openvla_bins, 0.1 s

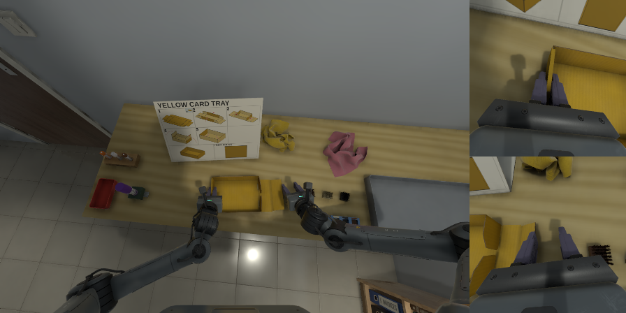R 239 133 810, -11 -39 91, 98 -17 5, 43. L -98 152 823, -1 -36 93, 100 -1 0, 12. Base. Head 0 69. Camera 1629, 0 -36 -93

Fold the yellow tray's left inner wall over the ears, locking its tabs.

131 128 129 128 128 128 120 128 128 128 128 128 128 25 128 128 128 128 128
